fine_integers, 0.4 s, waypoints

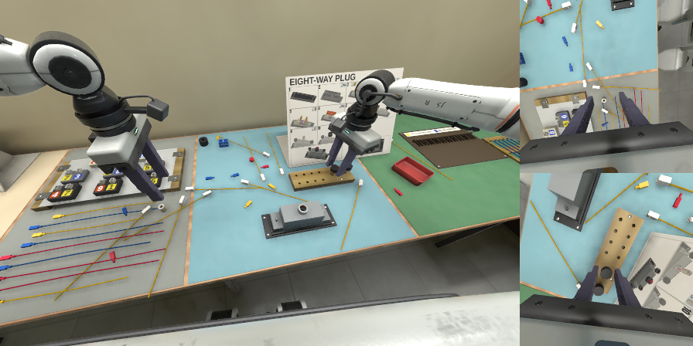R 506 -296 56, 0 0 -100, 94 34 0, 38. L 420 210 146, 0 0 -100, -100 -7 0, 61. Base. Head -6 50. Camera 147 -8 485, 64 -6 -76, -10 -100 0
50615,-29574,5627,-18079,-25643,15,3808,42030,20958,14637,-23016,21367,-25,6075,0,0,0,-996,8697

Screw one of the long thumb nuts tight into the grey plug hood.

50618,-29563,5630,-18078,-25645,17,8,42034,20939,14639,-23011,21357,-17,6075,2,1,0,-979,8696
